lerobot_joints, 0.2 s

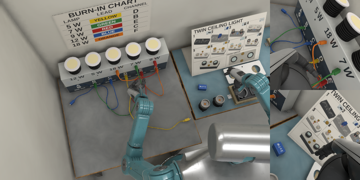R joints 24 33 -8 131 29 -105 27, 443 -271 154, -8 0 -100, 100 0 -8, 96, tips 15 -12 123, 21 106 124, 4 106 125. L joints 26 19 -19 118 7 -83 134, 575 185 169, 71 -59 -39, -29 -75 60, 17, tips 16 -25 124, 15 -70 126, 6 -43 70. Torso joints 281. Base. Camera 63 342 1445, 35 -9 -93, -27 -96 -1
{"right_j1.pos": 23.9, "right_j2.pos": 32.6, "right_j3.pos": -7.7, "right_j4.pos": 131.4, "right_j5.pos": 29.3, "right_j6.pos": -105.0, "right_j7.pos": 27.4, "right_grip.pos": 100, "right_thumb_x.pos": 15.0, "right_thumb_y.pos": -12.0, "right_thumb_z.pos": 123.1, "right_index_x.pos": 21.2, "right_index_y.pos": 105.6, "right_index_z.pos": 124.3, "right_middle_x.pos": 4.0, "right_middle_y.pos": 106.3, "right_middle_z.pos": 125.3, "left_j1.pos": 26.1, "left_j2.pos": 19.1, "left_j3.pos": -18.9, "left_j4.pos": 118.3, "left_j5.pos": 6.9, "left_j6.pos": -83.0, "left_j7.pos": 133.6, "left_grip.pos": 18, "left_thumb_x.pos": 15.6, "left_thumb_y.pos": -24.8, "left_thumb_z.pos": 124.1, "left_index_x.pos": 15.3, "left_index_y.pos": -70.2, "left_index_z.pos": 125.8, "left_middle_x.pos": 6.4, "left_middle_y.pos": -43.4, "left_middle_z.pos": 69.9, "t1.pos": 280.8, "forward.pos": 0.0, "left.pos": 0.0, "turn_left.pos": 0.0}

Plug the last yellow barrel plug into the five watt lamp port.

{"right_j1.pos": 23.8, "right_j2.pos": 32.6, "right_j3.pos": -7.8, "right_j4.pos": 131.5, "right_j5.pos": 29.2, "right_j6.pos": -105.0, "right_j7.pos": 27.4, "right_grip.pos": 100, "right_thumb_x.pos": 15.0, "right_thumb_y.pos": -12.0, "right_thumb_z.pos": 123.1, "right_index_x.pos": 21.2, "right_index_y.pos": 105.6, "right_index_z.pos": 124.3, "right_middle_x.pos": 4.0, "right_middle_y.pos": 106.3, "right_middle_z.pos": 125.3, "left_j1.pos": 20.9, "left_j2.pos": 23.0, "left_j3.pos": -21.9, "left_j4.pos": 122.2, "left_j5.pos": 7.6, "left_j6.pos": -76.3, "left_j7.pos": 130.3, "left_grip.pos": 18, "left_thumb_x.pos": 14.8, "left_thumb_y.pos": -24.1, "left_thumb_z.pos": 124.2, "left_index_x.pos": 15.2, "left_index_y.pos": -69.5, "left_index_z.pos": 125.8, "left_middle_x.pos": 6.3, "left_middle_y.pos": -43.2, "left_middle_z.pos": 73.0, "t1.pos": 281.0, "forward.pos": -0.1, "left.pos": 0.0, "turn_left.pos": 0.0}
